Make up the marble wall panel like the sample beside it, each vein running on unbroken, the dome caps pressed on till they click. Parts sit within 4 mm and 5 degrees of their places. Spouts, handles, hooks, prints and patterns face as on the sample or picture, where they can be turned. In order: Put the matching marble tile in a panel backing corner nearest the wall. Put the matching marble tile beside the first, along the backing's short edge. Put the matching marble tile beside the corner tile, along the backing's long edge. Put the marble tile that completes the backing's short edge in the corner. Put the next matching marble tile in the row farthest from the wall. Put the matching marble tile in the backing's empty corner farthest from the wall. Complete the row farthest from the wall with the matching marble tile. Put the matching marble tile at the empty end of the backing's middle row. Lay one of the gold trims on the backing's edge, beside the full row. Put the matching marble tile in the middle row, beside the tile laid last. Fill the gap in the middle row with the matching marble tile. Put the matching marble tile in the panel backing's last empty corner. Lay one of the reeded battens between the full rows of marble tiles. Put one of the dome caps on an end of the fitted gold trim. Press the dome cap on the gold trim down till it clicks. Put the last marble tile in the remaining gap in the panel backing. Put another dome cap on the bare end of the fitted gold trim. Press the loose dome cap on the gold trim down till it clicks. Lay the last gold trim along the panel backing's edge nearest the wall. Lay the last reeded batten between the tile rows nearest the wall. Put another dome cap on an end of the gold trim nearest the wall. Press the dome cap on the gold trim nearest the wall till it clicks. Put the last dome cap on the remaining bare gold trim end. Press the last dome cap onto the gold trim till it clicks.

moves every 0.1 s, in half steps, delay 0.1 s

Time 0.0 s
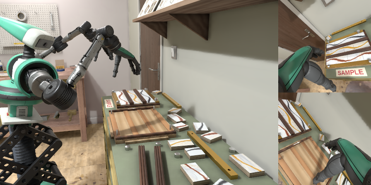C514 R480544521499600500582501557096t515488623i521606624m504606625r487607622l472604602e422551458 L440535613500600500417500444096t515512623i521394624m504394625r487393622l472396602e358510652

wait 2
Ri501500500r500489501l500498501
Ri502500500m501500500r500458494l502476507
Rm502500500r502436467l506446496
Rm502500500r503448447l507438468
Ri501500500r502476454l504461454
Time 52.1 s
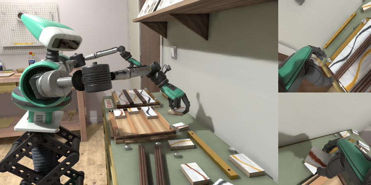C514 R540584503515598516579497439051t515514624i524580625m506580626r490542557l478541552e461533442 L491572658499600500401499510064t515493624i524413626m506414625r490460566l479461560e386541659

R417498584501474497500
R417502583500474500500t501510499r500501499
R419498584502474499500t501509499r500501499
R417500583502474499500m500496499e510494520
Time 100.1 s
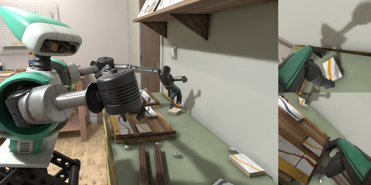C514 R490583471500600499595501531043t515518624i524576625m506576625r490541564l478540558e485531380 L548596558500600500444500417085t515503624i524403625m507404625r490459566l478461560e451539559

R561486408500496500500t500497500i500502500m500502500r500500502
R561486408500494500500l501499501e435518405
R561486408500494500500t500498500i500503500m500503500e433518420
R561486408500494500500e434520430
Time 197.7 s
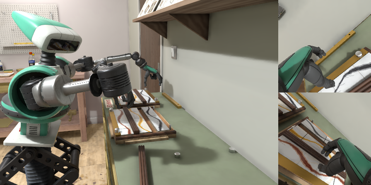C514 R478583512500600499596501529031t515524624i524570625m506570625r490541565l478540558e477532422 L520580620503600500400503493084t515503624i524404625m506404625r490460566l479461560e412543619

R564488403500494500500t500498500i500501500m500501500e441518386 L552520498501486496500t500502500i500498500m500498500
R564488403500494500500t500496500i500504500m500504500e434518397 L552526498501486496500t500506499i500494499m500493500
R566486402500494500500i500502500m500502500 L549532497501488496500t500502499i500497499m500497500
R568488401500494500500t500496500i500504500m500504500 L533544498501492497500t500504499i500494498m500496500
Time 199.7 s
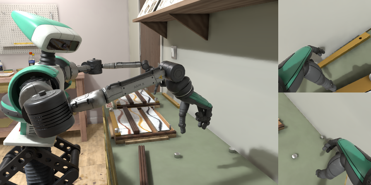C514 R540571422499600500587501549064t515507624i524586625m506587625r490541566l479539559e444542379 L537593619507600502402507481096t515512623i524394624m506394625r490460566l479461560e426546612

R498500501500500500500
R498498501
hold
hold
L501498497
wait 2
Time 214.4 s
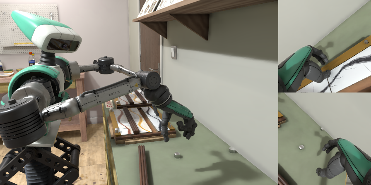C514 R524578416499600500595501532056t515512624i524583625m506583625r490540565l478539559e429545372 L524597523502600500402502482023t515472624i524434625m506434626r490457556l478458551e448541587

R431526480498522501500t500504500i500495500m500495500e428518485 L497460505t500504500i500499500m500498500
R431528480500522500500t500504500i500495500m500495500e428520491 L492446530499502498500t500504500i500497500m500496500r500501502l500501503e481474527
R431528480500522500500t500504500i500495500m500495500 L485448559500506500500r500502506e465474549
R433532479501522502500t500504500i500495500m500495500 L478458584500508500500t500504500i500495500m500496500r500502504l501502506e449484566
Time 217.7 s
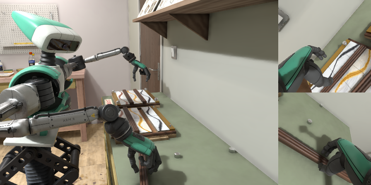C514 R499601409499600500600501504026t515528624i523570625m506568625r490540565l479539559e398549370 L499571620500600501401500511065t515493624i524413625m506413625r490460566l479460559e395541623

Rt500497500m500496500r500500501l500500501
Ri500495500m500501500
Rt500507499i500497499m500497499
R500496500t501520495i499492497m500492497r500500497l500500498
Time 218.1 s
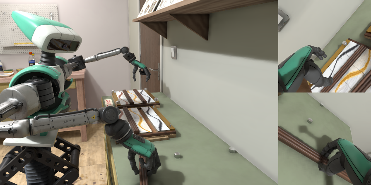C514 R499602409499600500600501504024t515526624i524564626m506566625r490540566l479539560e398549370 L499571620500600501401500511065t515493624i524413625m506413625r490460566l479460559e395541623

R500478500t503530489i498488495m499486494l501500497
R500456500i498486495
R499432504t503526490m499486494r500500497l501501497
R502418512499500498500t502524491r500500497e512508498
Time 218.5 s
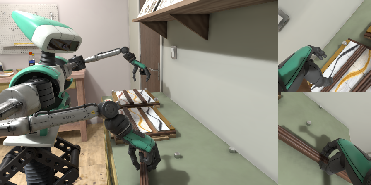C514 R499596409499600500600501504019t515531624i524564625m506564625r490540563l479539557e398549370 L499571620500600501401499511065t515493624i524413625m506413625r490460566l479460559e395541623

R505420536t502523492m500487495l500500498
R509434562501498497500t502522492i498487496m500488495r500500497l500500498
R515460588501496496500t502521493i498488497m500489496l500500498
R517482602501494496500t502520494i498489497r500501497l500501498
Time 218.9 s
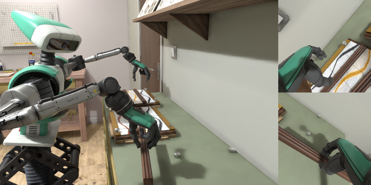C514 R500581418501600500600499505019t515530624i524564625m507564625r490540560l479540554e404549370 L499571620500600501401500511065t515493624i524413625m506413625r490460566l479460559e395541623

R516494606501494496500t502518494i499490497m499490496l500501498
R514498607500496494500t502517494
R511498610500496494500t502516495i499492497m499492497r499501499l500501499
R509498615502494493500l500501499
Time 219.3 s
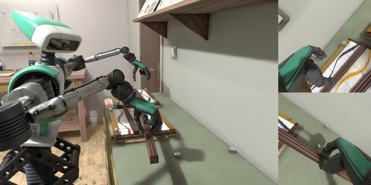C514 R504581440505600500600495508019t515529624i524564625m506564625r490541557l478541552e421546371 L499571620500600501401499511065t515493624i524413625m506413625r490460566l479460559e395541623

R507498615502494493500
R504498612500494494500t501517495r500501499
R501498611501494496500t502518495i499491498m500491497e598482553
R499498611503494495500t502519494r500501499
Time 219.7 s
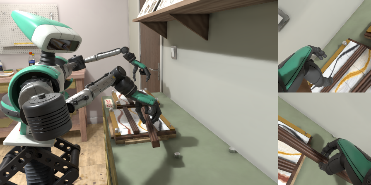C514 R505580463509600501599491512019t515529624i524564625m506564625r490542556l478542551e443543378 L499571620500600501401499511065t515493624i524413625m506413625r490460566l479460559e395541623

R497496610502494493500
R495498611500494494500t501518494
R495498611500494494500t501517495e578486589
R495498611502494493500t501516495i499492497m499492496e568488592
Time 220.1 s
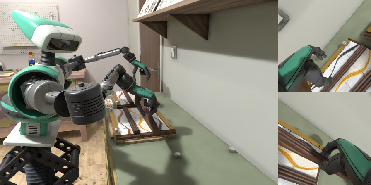C514 R505580487513599502598487516019t515530624i524564625m507564625r490543556l478542551e462540393 L499571620500600501401499511065t515493624i524413625m506413625r490460566l479460559e395541623

R495496611502494493500m499492497e559488597
R494500609503494495500t501515496i499493498e550492600 Le498494501
R493510599503496495500t501516495
R493526580501496496500
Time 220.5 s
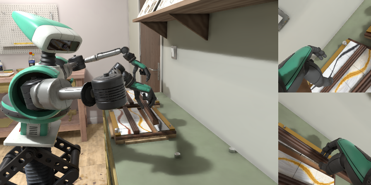C514 R504580509517599503596483520019t515529624i524564625m506564625r490543556l478542551e475538414 L499571620500600501401499511065t515493624i524413625m506413625r490460566l479460559e395541623

R494538548
R498538521
R499526504
hold
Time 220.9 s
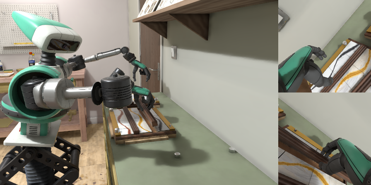C514 R503588519518598503596482521019t515530624i524564625m506564625r490543556l478542551e479541425 L499571620500600501401500511065t515493624i524413625m506413625r490460566l479460559e394541623

R499498498502500499500
hold
R500500500
R499512498500498500500
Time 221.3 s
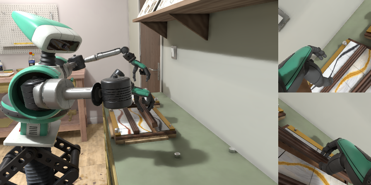C514 R503588518518598504596481521019t515530624i524564625m506564625r490543556l478542551e479541425 L499571620500600501401500511065t515493624i524413625m506413625r490460566l479460559e394541623

R499524496499496498500
R499524496e499504496
R497518499500498500500
R498510501499500503500
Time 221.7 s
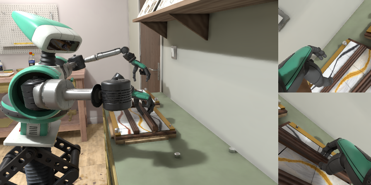C514 R503593518519598504595481523019t515530624i524564625m506564625r490543556l478542551e479543424 L499571620500600501401500511065t515493624i524413625m506413625r490460566l479460559e394541623

R496506499498500507500
R500502500495500516500
R507504502493500523500
R509504503493500523500
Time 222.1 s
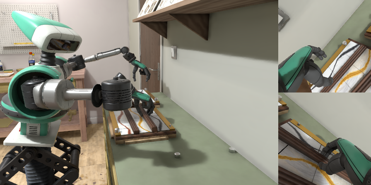C514 R503594518511599502597489523019t515530624i524564625m506564625r490543556l478542551e479543425 L499571620500600501401500511065t515493624i524413625m506413625r490460566l479460559e394540623

R507504502493500517500
R504500505497500509500
R500500506
R497502505
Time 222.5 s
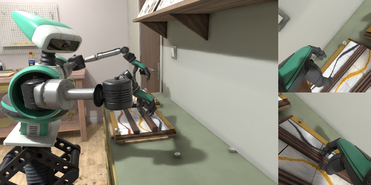C514 R504595519500600498597500524019t515530624i524564625m506564625r490543556l478542551e480543427 L499571620500600501401499511065t515493624i524413625m506413625r490460566l479460559e394540623

R500504500504500499500
R501504497504500501500
R501504497
hold
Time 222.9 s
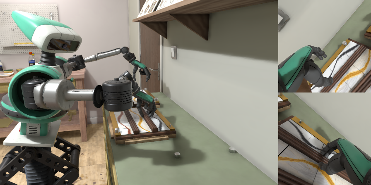C514 R504596519500600500597500524019t515530624i524564625m506564625r490543556l478542551e480544427 L499571620500600501401500511065t515493624i524413625m506413625r490460566l479460559e394540623

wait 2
R499500498t500508498i499496499m500496498
Rt500499500i500499500m500499500
Ri500501500m500501500
R498500501t500499500i500502500m500502500
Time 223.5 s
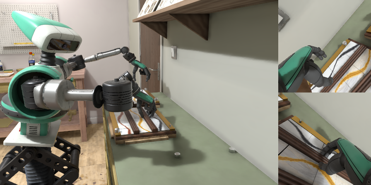C514 R504597519500600500597500524021t515529624i524565625m506564625r490543556l478542551e480544426 L499571620500600501401500511065t515493624i524413625m506413625r490460566l479460559e394540623

Rt500499500i500503500m500503500
R498498501t500498500i500503500m500503500
R500482500t500495500i500504500m500504500
R502464493t500496500r500500501l500500501
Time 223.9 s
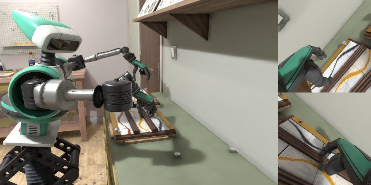C514 R504597519500600500597500524025t515527624i524567626m506567625r490543556l478542551e480544426 L499571620500600501401500511065t515493624i524413625m506413625r490460566l479460559e394540623

R510460465500494500500r500500503l500498504e489478464
R520468435500488500500r500499504l500499503e478484429
R529482411500484500500r500498507l501498505e466498406
R534494401500482500500r500499504l500500503e456506400
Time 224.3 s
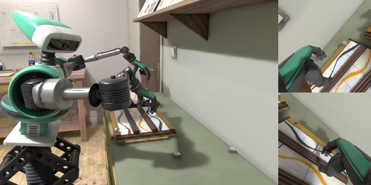C514 R506590513500600500596500528032t515523624i524570626m506570625r490542559l478540554e477541419 L499571620500600500401500511065t515493624i524413625m506413625r490460566l479460559e394540623

R536500399500482500500r500501503l500500503e446504402
R533500398500482500500r500500502l500500502
R533500398500482500500r500500502
R533502398498482501500
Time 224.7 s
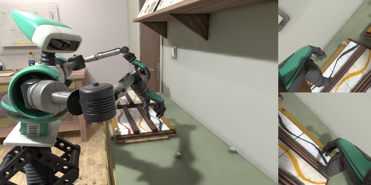C514 R513589492500600500592500540032t515523624i524570626m506570625r490542563l478540557e467542399 L499571620500600500401500511065t515493624i524413625m506413625r490460566l479460559e394540623

R536500399498482501500r500499501l501500501
R535498397500482500500r500499501
R533498398500482500500
R533498398500482500500r500500501l500499501
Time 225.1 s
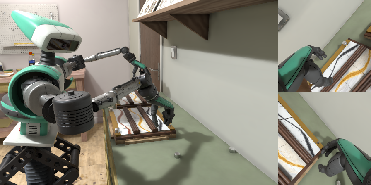C514 R520589471499600500586501552032t515523624i524570626m506570625r490540565l479540559e454544385 L499571620500600500401499511065t515493624i524413625m506413625r490460566l479460559e394540623

R532500396500482500500
R532504396500484500500
R530514407500486500500
R525528425498486501500
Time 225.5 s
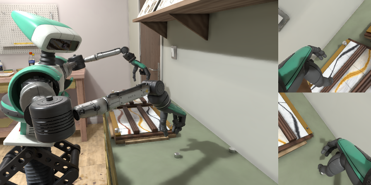C514 R527589449499600500579500562032t515523624i524570626m506570625r490540566l478539560e444545379 L499571620500600500401500511065t515493624i524413625m506413625r490460566l479460559e394540623

R515536453
R506536479499496498500
R501524496
hold
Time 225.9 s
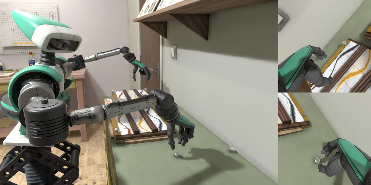C514 R531596438499600500574500567032t515523624i524570626m506570625r490540566l478539560e442547378 L499571620500600501401500511065t515493624i524413625m506413625r490460566l479460559e394540623

R500500500
hold
R501502502
R500516506
R500530508499498503500t500502500i500497500m500497500
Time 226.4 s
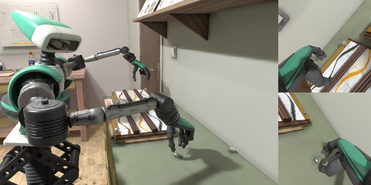C514 R531598439500600500574500567032t515523624i524570626m506570625r490540566l478539560e442547378 L499571620500600501401500511065t515493624i524413625m506413625r490460566l479460559e394540623

R500536506t500503500i500498500m500498500
R501534502t501508499i500496499m500496499r500500497l501501498
R500524500t500504500i500496500m500496500r500499500l501500500
R498512501t500503500i500495500m500495500r500500501
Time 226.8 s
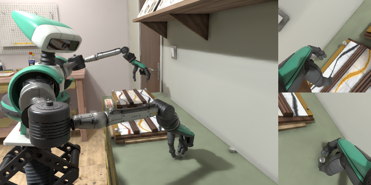C514 R531605440499600500574501568024t516528624i524567625m506567625r490540565l479539559e443548378 L499571620500600501401499511065t515493624i524413625m506413625r490460566l479460559e394540623

Rt499502500m500496500
Rt500503500i500496500m500496500
R500500500i500497500
Rt500499500i500499500m501500500
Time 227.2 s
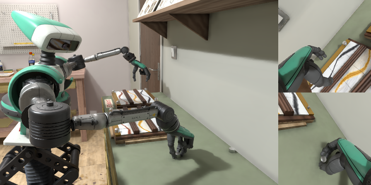C514 R531606440499600500574501568017t515530624i524563626m506562625r490540566l479539560e443549378 L499571620500600501401500511065t515493624i524413625m506413625r490460566l479460559e394540623

Rt500504499i499498499m500498499r500500498l500500499
R500496500t501509497i499496498m500496498r500500497l500500497
R500480500t501511497l501500497
R501458502500502500500i500495498m500495498r500500497
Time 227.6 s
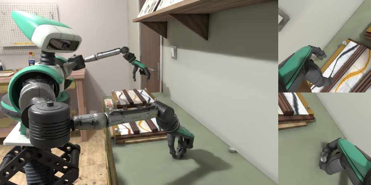C514 R531605440499600500574501568015t515531624i523562625m506561625r490540564l479539558e443549378 L499571620500600501401499511065t515493624i524413625m506413625r490460566l479460559e394540623

R500434515500510500500i499494499r500500497l501501497e502482499
R499424532500520500500
R500438561498538501500i499495499r500500497
R500464586498556501500r500500497l500500498
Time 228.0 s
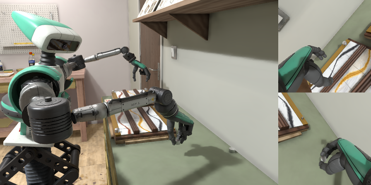C514 R531592444499600500580501560015t515532624i523562625m506561625r490540561l479540555e444546379 L499571620500600501401499511065t515493624i524413625m506413625r490460566l479460559e395541623

R500484601499564498500
R501494604499568498500r500501497l500500498
R501498604500570500500e585484578
R501498604502568499500
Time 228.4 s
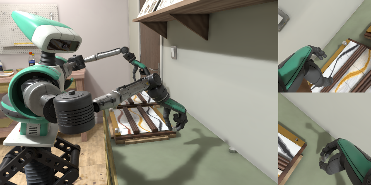C514 R531589464499600499598501518015t515532624i524562625m506561625r490540558l479540553e456544387 L499571620500600501401500511065t515493624i524413625m506413625r490460566l479460559e394541623

R500500601501564497500t500509498r499501499l500501499
R498506595500556500500
R499508576500538500500
R500510552500520500500r500501499l500501499
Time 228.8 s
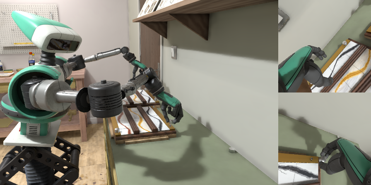C514 R531590485499600499597501475015t515532624i524561625m506561625r490541557l479541552e473542408 L499571620500600501401499511065t515493624i524413625m506413625r490460566l479460559e394540623

R500508525
hold
hold
hold
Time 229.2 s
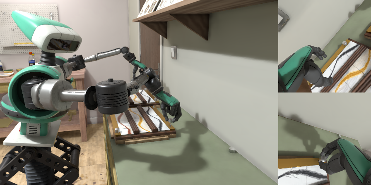C514 R531591489499600499595501470015t515532624i524561625m506561625r490542556l478542551e477543417 L499571620500600501401500511065t515493624i524413625m506413625r490460566l479460559e394540623

R497510499501500497500
R496518499505500494500
R497518499e498502492
R499512498
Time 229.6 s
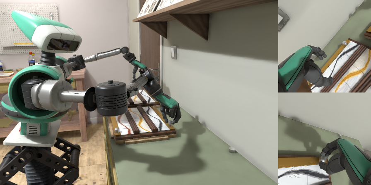C514 R531593489501600501595499470015t515532624i524561625m506561625r490542556l478542551e476544415 L499571620500600500401500511065t515493624i524413625m506413625r490460566l479460559e394540623

R500508500
R500508500
hold
hold
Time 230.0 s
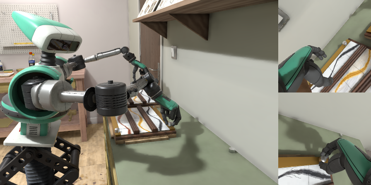C514 R531595489502600501595499470015t515532624i524561625m506561625r490542556l478542551e476544415 L499571620500600501401500511065t515493624i524413625m506413625r490460566l479460559e394541623

hold
R500502500t501505499i500498499m500498499
Rt500501500i500499500m500499500
Rt500499500i500501500m500501500
Rt500498500i500502500m500502500
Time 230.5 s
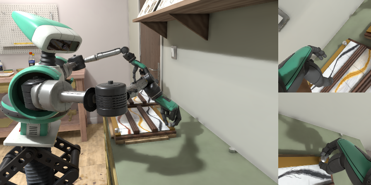C514 R531596489502600501595499470016t515531624i524562625m506562625r490542556l478542551e476544415 L499571620500600501401500511065t515493624i524413625m506413625r490460566l479460559e395541623

Rt500498500i500503500m500503500
Rt500498500i500503500m500503500
R497492499m500503500r500500501l500500501
R497482499i500502500r500500503l500499504
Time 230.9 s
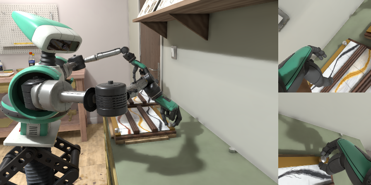C514 R531596489501600501595499470021t515528624i524565625m506565625r490542556l478542551e476544415 L499571620500600501401500511065t515493624i524413625m506413625r490460566l479460559e395541623

R497476499498500501500t500499500r500499504l500499503
R498476501499500503500t500503500i500497500m500498500r500498509l501498508
R501484502499500503500t500505500i500495500m500496500
Rm500496500
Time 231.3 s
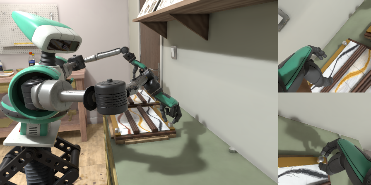C514 R530591489501600501595500470021t515529624i524565625m506565625r490540563l478540557e476543415 L499571620500600501401500511065t515493624i524413625m506413625r490460566l479460559e395541623

R500498500498500501500t500504500i500495500m500496500
Rt500504500i500496500m500496500
R500502500499500503500t500501500i500499500m499500500
R500506500t500504499i499498499m500498499r500500498l500500498
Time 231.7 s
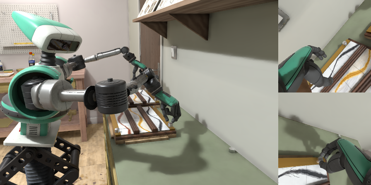C514 R531591489500600500595500470010t515534624i524559625m506560625r490540566l479539560e476542416 L499571620500600501401500511065t515493624i524413625m506413625r490460566l479460559e395541623

R499510498t500499500i500499500m500500501r500501500l500499500
R499514498t500503499i500497499m500498499r500500499l500500499
R497516499i500498500m500499500r500501498l500500498
R496520499r500500497l501500497
